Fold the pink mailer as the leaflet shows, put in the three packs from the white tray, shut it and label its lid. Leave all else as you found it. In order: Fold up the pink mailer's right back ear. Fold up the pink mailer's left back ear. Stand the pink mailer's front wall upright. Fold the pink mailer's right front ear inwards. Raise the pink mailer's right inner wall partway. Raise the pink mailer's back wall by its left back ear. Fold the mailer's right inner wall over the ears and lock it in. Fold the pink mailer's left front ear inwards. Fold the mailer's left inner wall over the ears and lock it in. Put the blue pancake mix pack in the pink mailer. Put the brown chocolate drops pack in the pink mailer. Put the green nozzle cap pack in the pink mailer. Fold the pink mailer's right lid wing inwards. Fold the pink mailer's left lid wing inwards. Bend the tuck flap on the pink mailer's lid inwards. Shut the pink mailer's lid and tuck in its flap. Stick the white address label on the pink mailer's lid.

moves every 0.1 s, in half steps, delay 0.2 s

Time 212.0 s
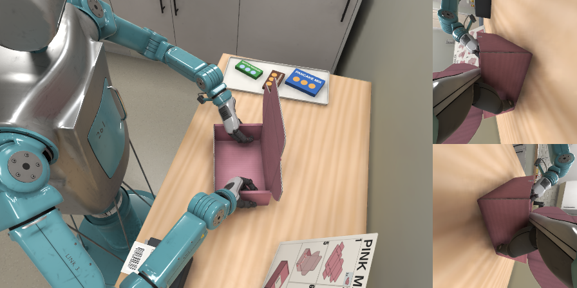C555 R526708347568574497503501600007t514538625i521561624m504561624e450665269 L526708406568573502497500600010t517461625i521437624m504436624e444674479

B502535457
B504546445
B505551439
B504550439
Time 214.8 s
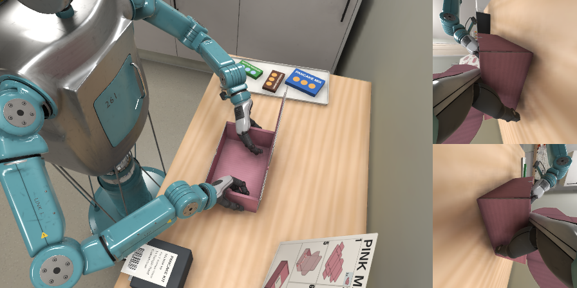C555 R518708345565573479530500595012t515535626i521562624m504562624e422665292 L535708400566573480529501596087t515501626i521399626m504400627e479674495

R492444500509502524500t499480498i500517501m500515501 L490436506507496528500
R486426504511504530500t500483499i500515501m500514501 L486418506509496536500
R484426503511504532500t500491500i500508501m500508501 L486420507509496536500
R484436499513506530500t501498500i500501500m500501500 L492438514505486530500
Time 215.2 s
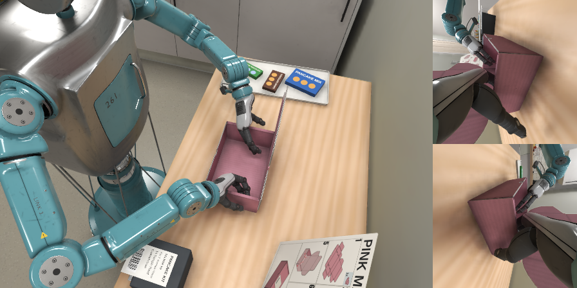C555 R517701345556581483531498595039t515521624i521576625m504575625e426659289 L533700401556581484527501596096t515512623i521394624m504393625e485669494

R486450492513512528500i500498500m500498500 L497462520501474524500
R489468484513520524500t500501500i500496500 L503482526497468518500
R491482476513524520500 L507494526496464514500
R491492474511528518500 L507500526494462512500
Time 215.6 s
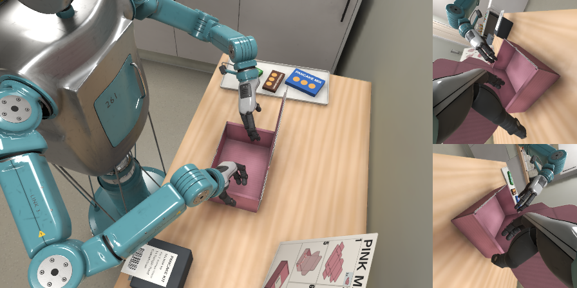C555 R513689345537592488538497593047t515516624i521579625m504578625e430653288 L531689405539592492513503599096t515513623i521394624m504393625e489665494

R489494472511528516500 L507500526494464512500
R489494474511528516500 L509498528496464510500
R489494472513528516500 L509498526496464510500
R491494472513526516500 L509500526494462510500
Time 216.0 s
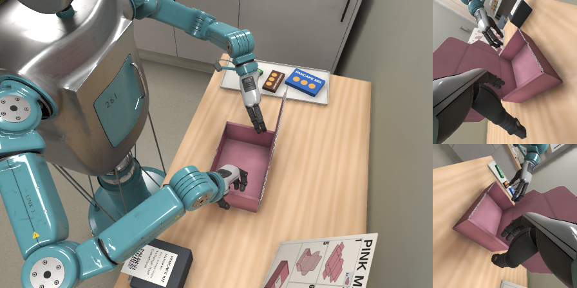C555 R510687339522597491556495583045t515517624i521576625m504577625e427651286 L532688411532595497486507599096t515513623i521394624m504393625e485667497

R491496472511526518500 L509500528494462512500
R489494472511528518500 L509498528496464512500
R489494474511526516500 L509498528496464510500
R493498484508516510500 L509500526496464510500
